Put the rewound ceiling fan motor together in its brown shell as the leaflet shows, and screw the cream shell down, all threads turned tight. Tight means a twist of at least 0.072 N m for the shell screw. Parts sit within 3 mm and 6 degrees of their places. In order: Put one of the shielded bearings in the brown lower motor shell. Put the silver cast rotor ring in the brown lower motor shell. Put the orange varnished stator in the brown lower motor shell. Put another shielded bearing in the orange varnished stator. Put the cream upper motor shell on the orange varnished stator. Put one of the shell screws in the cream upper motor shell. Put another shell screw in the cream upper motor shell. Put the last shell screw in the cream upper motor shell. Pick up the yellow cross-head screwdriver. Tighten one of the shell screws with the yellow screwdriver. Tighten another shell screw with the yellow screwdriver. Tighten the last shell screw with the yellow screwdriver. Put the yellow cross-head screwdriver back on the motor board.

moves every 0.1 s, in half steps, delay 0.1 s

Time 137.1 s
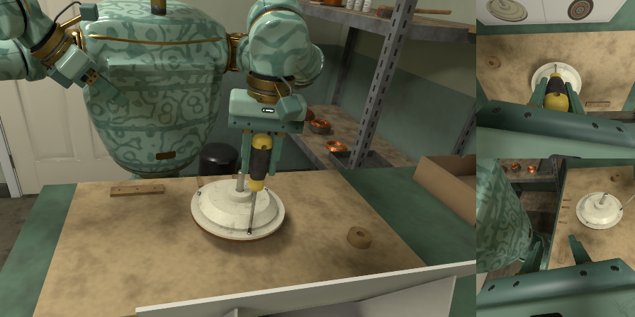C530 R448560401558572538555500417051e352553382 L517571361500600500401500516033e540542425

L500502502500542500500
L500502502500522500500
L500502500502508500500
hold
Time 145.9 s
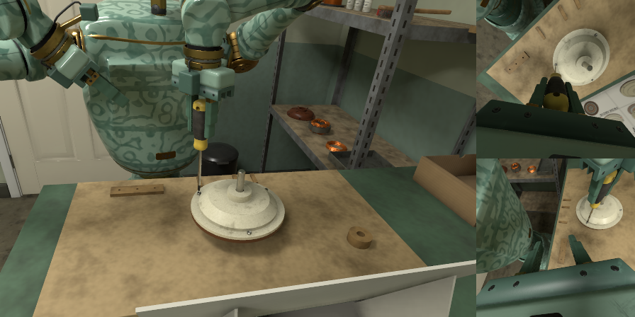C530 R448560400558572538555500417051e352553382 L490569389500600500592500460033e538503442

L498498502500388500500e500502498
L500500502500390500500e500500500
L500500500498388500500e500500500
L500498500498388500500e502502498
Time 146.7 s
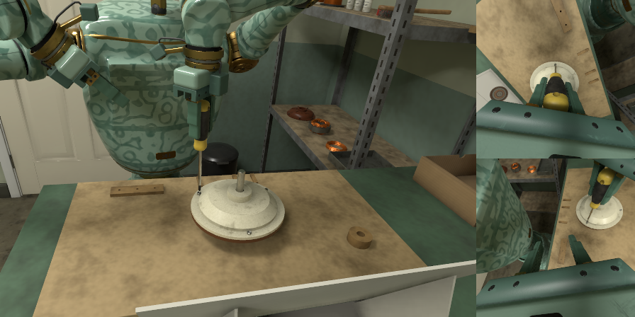C530 R448560400558572538555500417051e352552382 L490569389500600500525500597033e536500443

L500504502498420498500
L502508502500454500500
L502508502500494500500
L502506502500530500500
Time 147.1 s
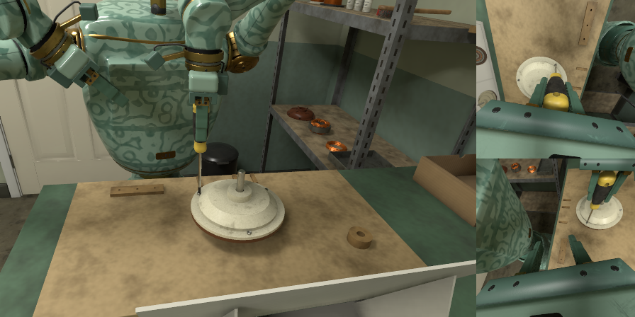C530 R448560400558572538555500417051e352552382 L490570389499600499488501599033e532496445

L500506502500570498500
L500504502502602498500
L500504502502614500500
L502504502502618500500
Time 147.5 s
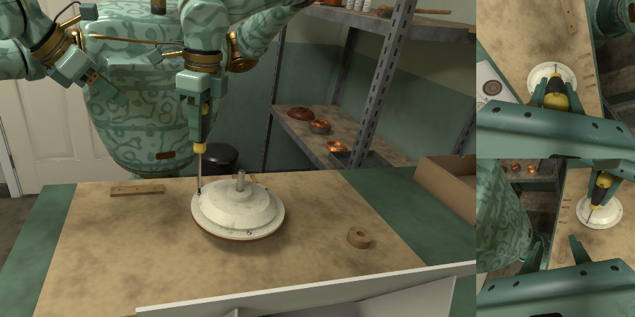C530 R448560400558572538555500417051e352552382 L490571389500600499553500585033e539504441

L500504502502620500500
L500502500502618500500
L500502500502618502500
L500502502500618502500
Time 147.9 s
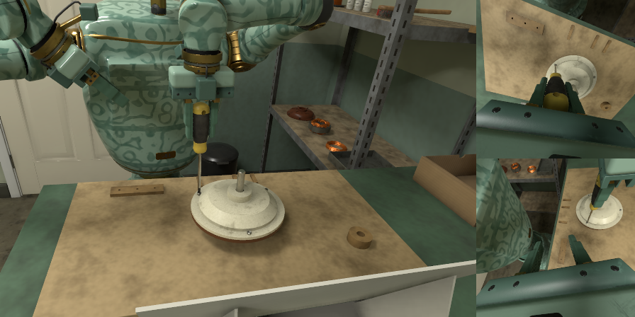C530 R448560400558572538555500417051e352552382 L490571389500600500599500511033e544515437

L500502502500618502500
L500502500500620502500
L500502500502618502500
L498502502500618502500
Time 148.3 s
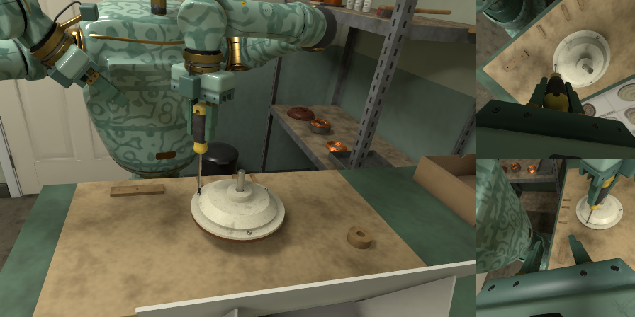C530 R448560400558572538555500417051e352552382 L490571389500600500570500429033e547525433

L498502502500618502500
L498502502500618502500
L498502502502618502500
L498502502502618502500
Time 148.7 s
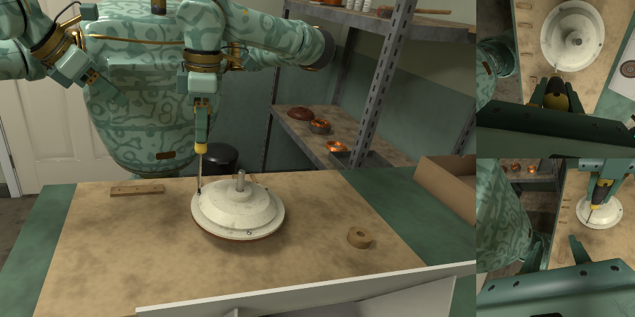C530 R448560400558572538555500417051e352552382 L490571389501600500488500401033e547535430

L498502502502618502500e499528494
L498502502502618502500e500512498
L500502502502618502500e500512498
L498502502502618502500e500510498
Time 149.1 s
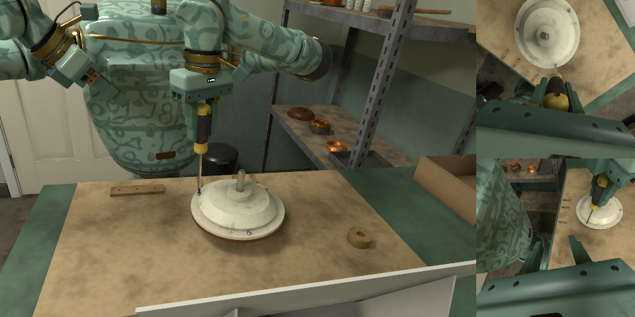C530 R448560401558572538555500417051e352552382 L491571389501600499415500448033e546539429

L498502502502618502500e502504500
L498502502502618502500e500502500
L498502502502616502500e500502500
L498502502502614500500e500502500
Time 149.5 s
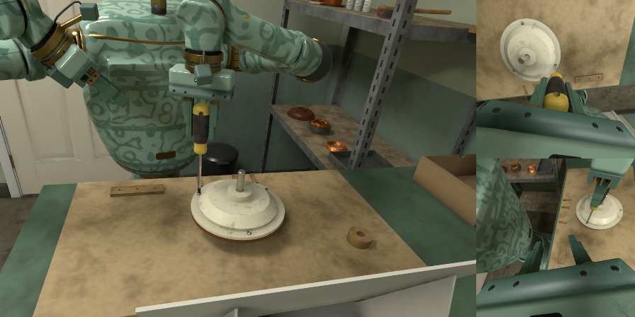C530 R448560401558572538555500417051e352552382 L490571389500600499403501523033e546539429

L498500502502596500500e502506500
L500500502502572502500e502502500
L500500502500540502500
hold
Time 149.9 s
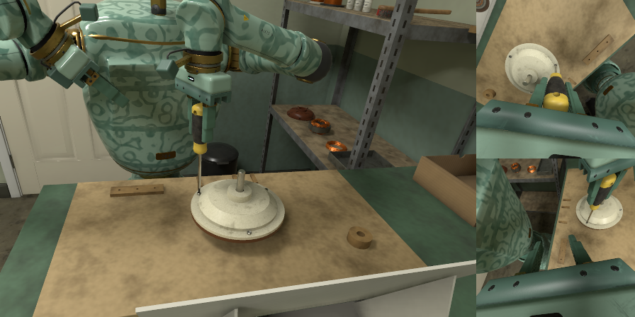C530 R448560401558572538555500417051e352553382 L490571389500600499438501578033e546539429

hold
hold
L500494502500504500500
L500486502500498500500
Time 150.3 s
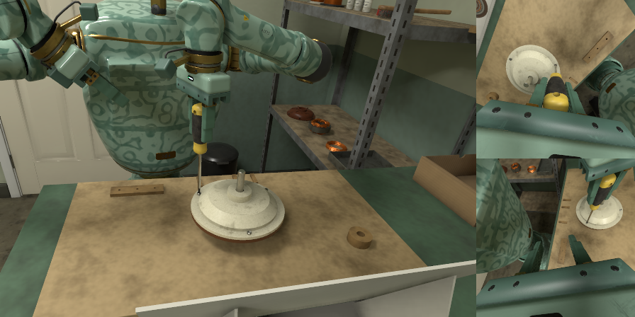C530 R448560400558572538555500417051e352553382 L490571389500600499439501579033e546539429

L500488502502454500500
L500494500500408500500
L502498500498388500500
L502498502500386500500
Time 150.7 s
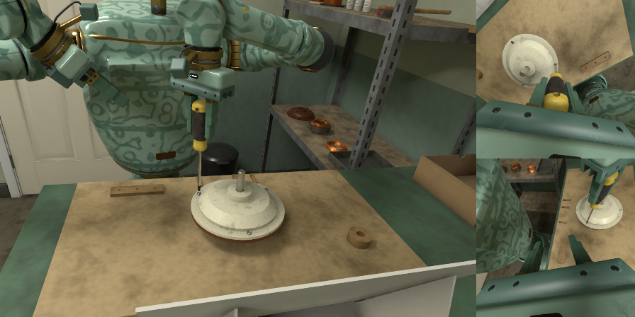C530 R448560400558572538555500417051e352553382 L490569389500600500406500533033e547530431

L502498502500384500500
L500498502498384500500
L500498502498386500500
L502496502500386500500
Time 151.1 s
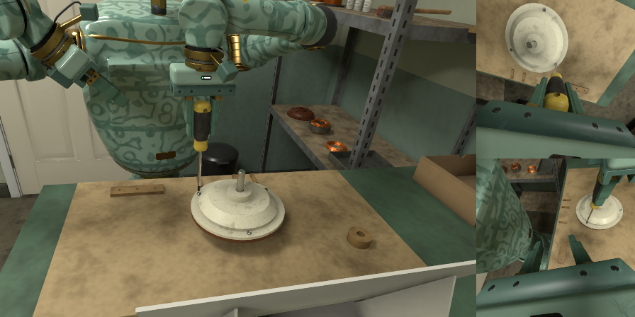C530 R448560400558572538555500417051e352553382 L490570389500600500410500457033e546522434

L500498502500386500500
L500498502500386500500
L500498502500386500500e476446522
L500498502500384500500
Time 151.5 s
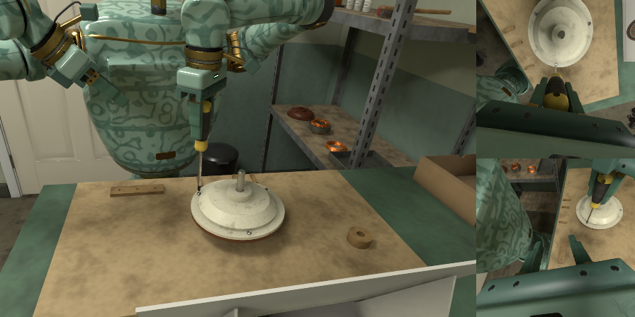C530 R448560400558572538555500417051e352553382 L490570389500600500487500401033e542508440

L500496502500384498500
L500498502500386500500e484480507
L500498500498386500500e500500500
L500498500500386500500e502504498
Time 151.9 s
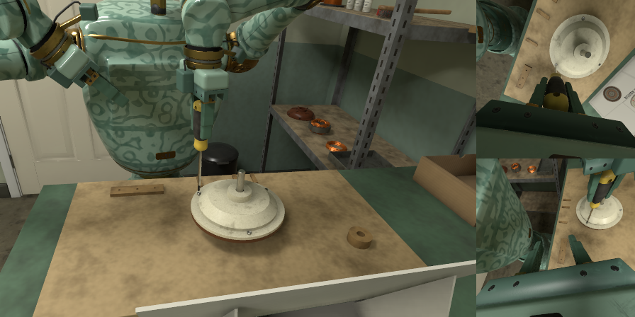C530 R448560401558572538555500417051e352553382 L490569390500600500560500420033e538502442

L500498502500386500500e500500500
L498500502500386500500e500500500
L500498502500386500500e500502498
L500498500500384500500e502504498
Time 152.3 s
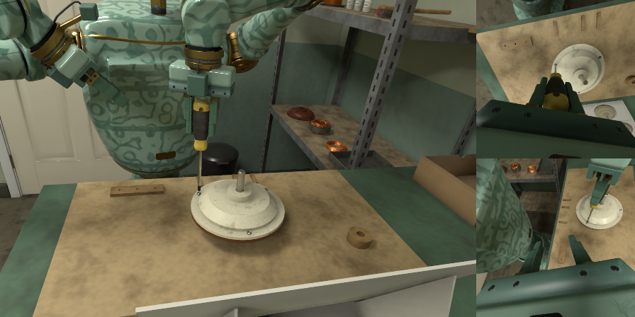C530 R448560401558572538555500417051e352553382 L490569390500600500600500507033e538503442

L500498500500384500500e500500500
L500500500500390500500e498498500
L498504502498418500500e501504496
L500508502498452500500
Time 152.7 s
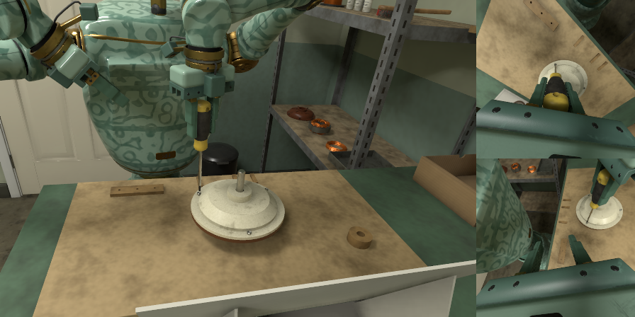C530 R448560401558572538555500417051e352552382 L490570389500600500566500575033e538503442

L502508500500492500500e509512495
L500506502500530500500
L500506502500570500500
L500504502502602500500
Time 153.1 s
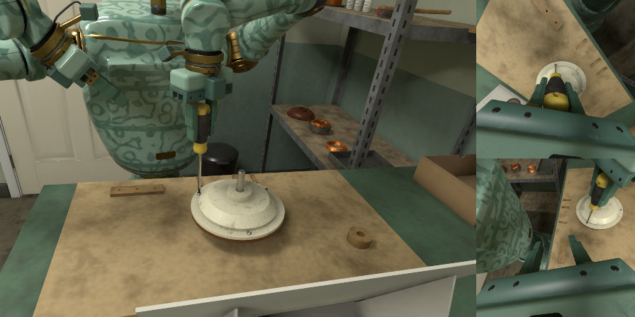C530 R448560401558572538555500417051e352553382 L490571389500600499579501561033e541507440

L500504502502616500500
L500504502502618500500
L500504502500618502500
L502504502500618502500
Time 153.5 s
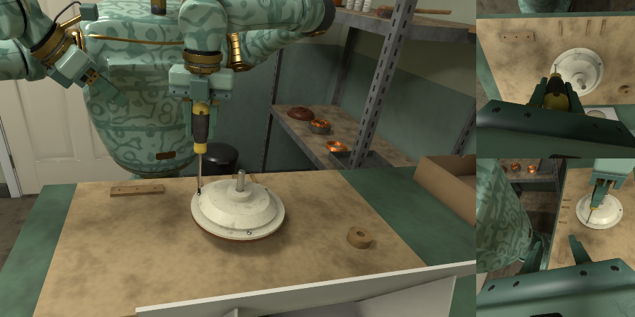C530 R448560401558572538555500417051e352553382 L490571389501600500599499488033e544515437

L500504502502618502500
L500504500502620500500
L500504502500620500500
L500502502500618502500
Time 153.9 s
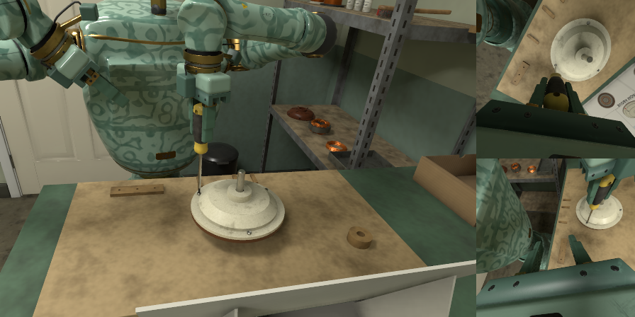C530 R448560400558572538555500417051e352553382 L490571389501600500553500415033e547526433

L500502502502618502500
L498502502502618502500
L498502502500620502500
L498502502500618502500e499530494
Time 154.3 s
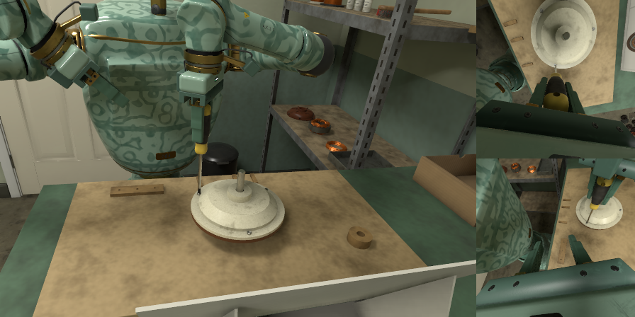C530 R448560400558572538555500417051e352553382 L491571389501600500466500406033e547536430

L498502502502618502500e500514498
L498502502502616500500e498506498
L498502502502618500500e500502500
L498502502502618500500e500500500
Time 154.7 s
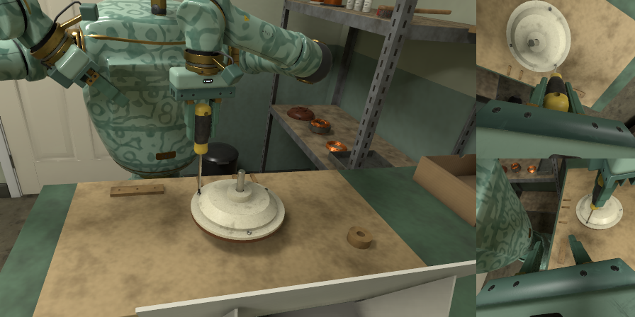C530 R448560400558572538555500417051e352553382 L491571389500600499402500479033e546539429

L500502502502618500500e500500500
L500502502502616500500e500500500
L500502502502608500500e500500500
L500502502500592500500e500500500
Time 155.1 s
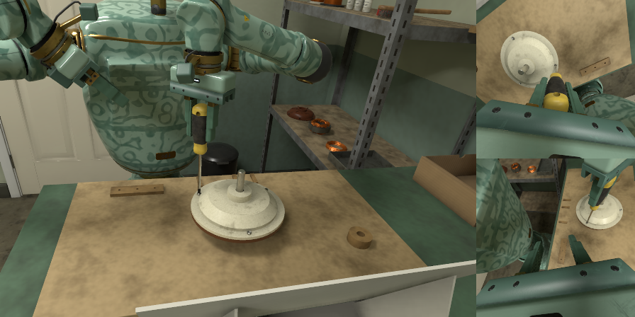C530 R448560400558572538555500417051e352553382 L490571389500600499415500553033e546539429

L500502502500554500500
L500502500502518500500
hold
L500502502
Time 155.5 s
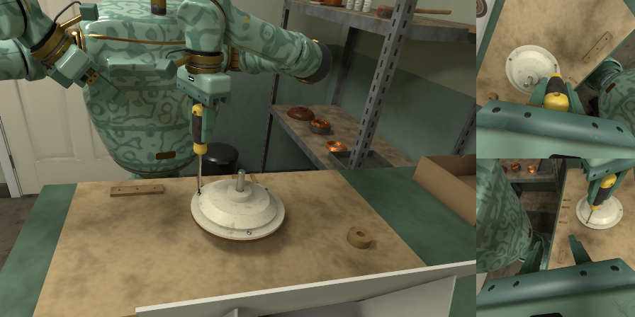C530 R448560401558572538555500417051e352553382 L490571389500600500438500579033e546539429

L500500502500500500500
L500494502500502500500
L500488502500496500500
L500488502500454500500
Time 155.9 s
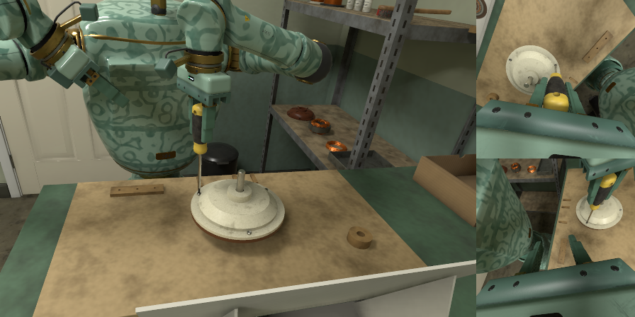C530 R448560400558572538555500417051e352553382 L490570389500600500438500578033e546538429

L500494502500408500500
L500498500500388500500
L500498500500386500500
L502498502500384500500
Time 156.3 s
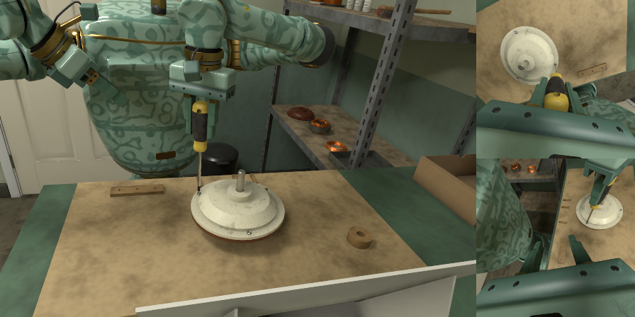C530 R448560400558572538555500417051e352553382 L490570389500600500401500511033e547528432

L502498502500386500500
L502496502500386498500
L500496502500386498500
L500498502498386500500
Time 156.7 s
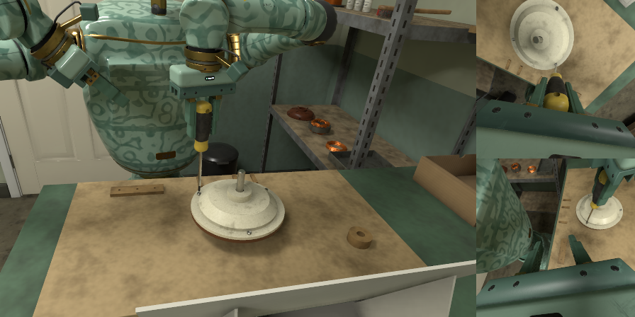C530 R448560400558572538555500417051e352553382 L491570389500600500422500438033e546520435

L500498502498386500500
L502498502500386500500e476448520
L500498502500386500500
L500498502500386500500
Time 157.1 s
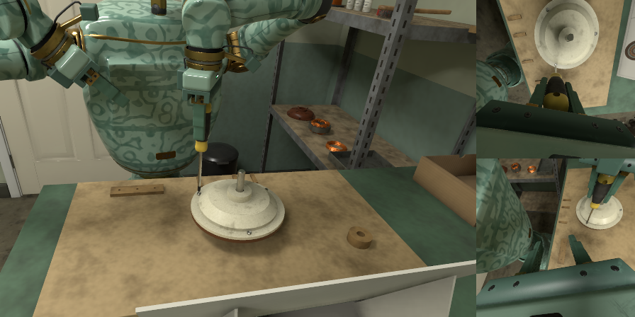C530 R448560400558572538555500417051e352552382 L490570389500600500509500400033e541506441

L500498502500386500500e488480510
L500498502500386500500e496498499
L500498500500384500500e496498499
L500498500500384500500e498498500
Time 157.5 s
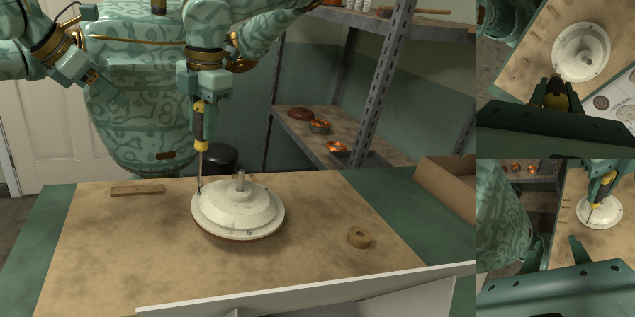C530 R449560400558572538555500417051e352553382 L490570389500600500583500445033e538503442

L498498502500386500500e500502498
L500500502500386500500e500500500
L500500502500386500500e496498499
L500498502500384500500e500500500
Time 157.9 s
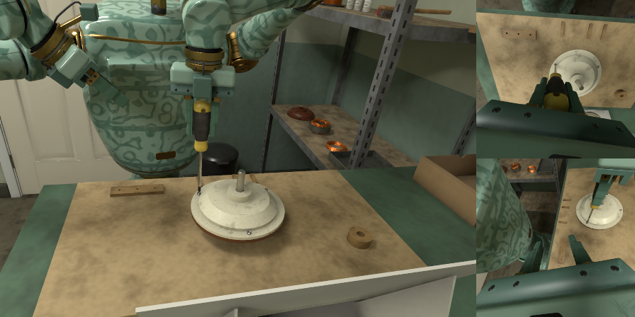C530 R448560400558572538555500417051e352553382 L490570389500600500596500528033e538503442

L498498502500390500500e500500500
L500504500500418500500e498502498
L500508500498450500500e505510495
L500508502498492500500e512516492
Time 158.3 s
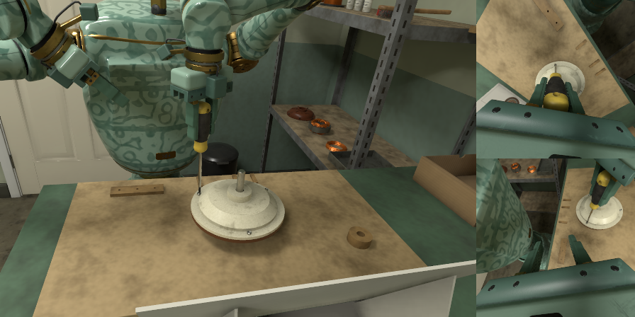C530 R448560400558572538555500417051e352553382 L490571389500600500560500580033e539503442

L500506502500530500500e512520490
L500506500500570500500
L500504500500602500500
L502504500500616500500
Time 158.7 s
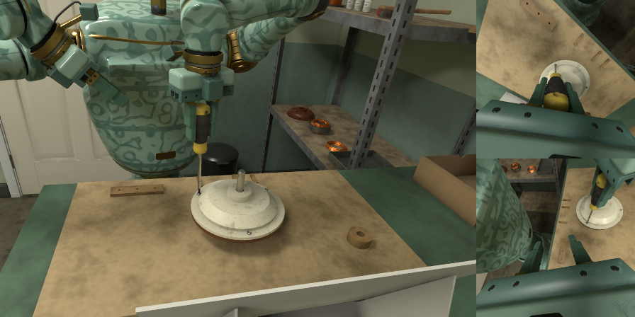C530 R448560400558572538555500417051e352553382 L490571389500600500590500543033e542510439

L502504502500620502500
L500504500500620500500
L500502500500620500500
L500502500500618502500
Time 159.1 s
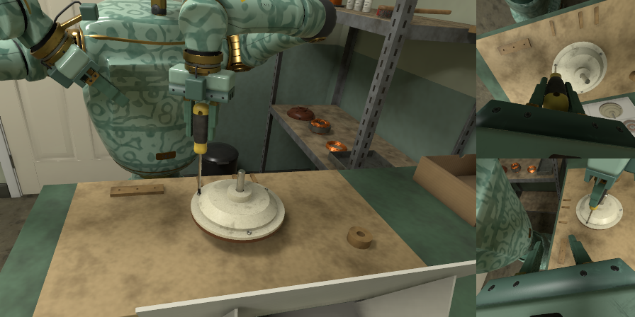C530 R448560401558572538555500417051e352553382 L490571389501600500594499466033e545518436

L500502500500618502500
L500502500500620502500
L500502500500618502500
L500502502500618502500
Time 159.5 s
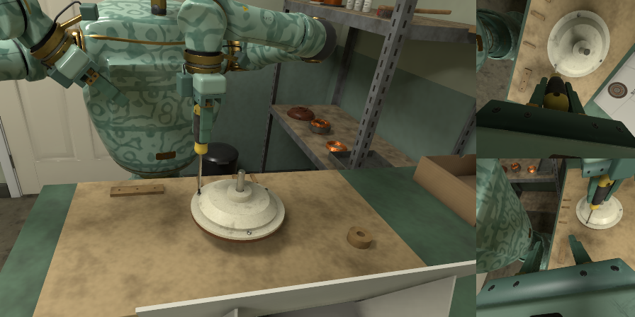C530 R448560400558572538555500417051e352553382 L491571389500600500522500402033e547531432

L498502502500618502500
L498502500500618502500
L498502500500616502500e497526493
L498502502500616502500e498508498
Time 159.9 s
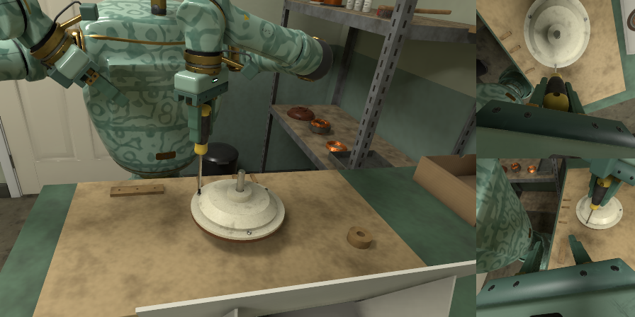C530 R448560400558572538555500417051e352553382 L491571389500600500437500423033e546538429

L498502502500616502500e500510498
L498502500502618500500e498508498
L498502500502618500500e500504500
L500502502500616502500e502502500
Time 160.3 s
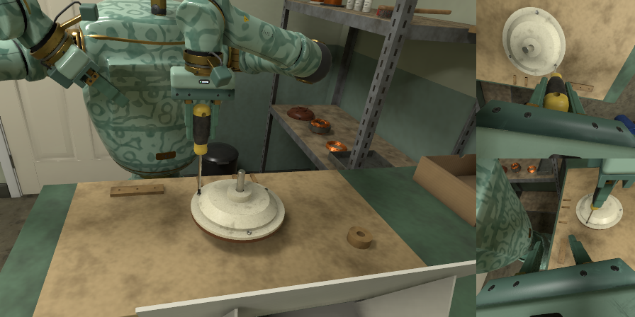C530 R448560400558572538555500417051e352552382 L490571389501600500400501501033e546539429

L500502502500614502500e502502500
L498502502500606500500e500500500
L498502502500594500500e500498500
L500502502500556500500
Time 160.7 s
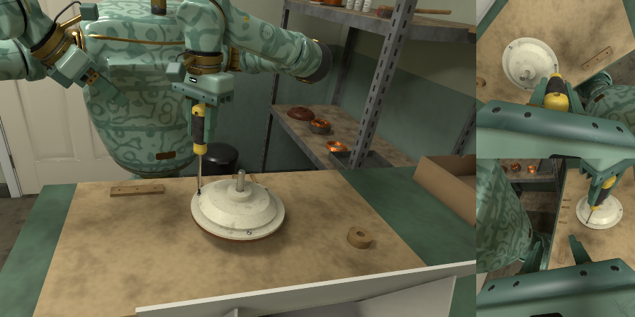C530 R448560401558572538555500417051e352553382 L490571389500600499426501568033e546539429

hold
hold
hold
L500494500500502500500
L500488500500498500500
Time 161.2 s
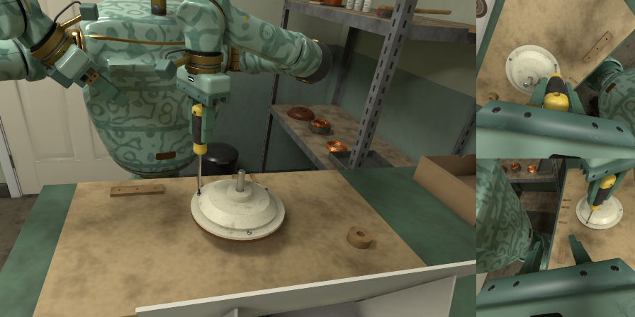C530 R448560401558572538555500417051e352553382 L490571389500600499438500579033e546539429

L500488502500454500500
L500494502500408500500
L500496500500388500500
L502498500500386500500
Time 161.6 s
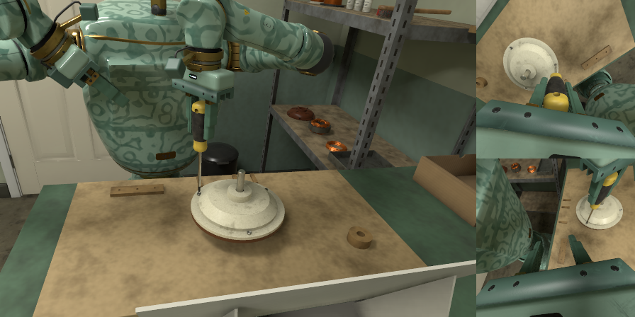C530 R448560401558572538555500417051e352553382 L490570389500600500410500544033e547531431

L502498502500384500500
L500498502498386500500
L500498502498386500500
L502498502500384500500
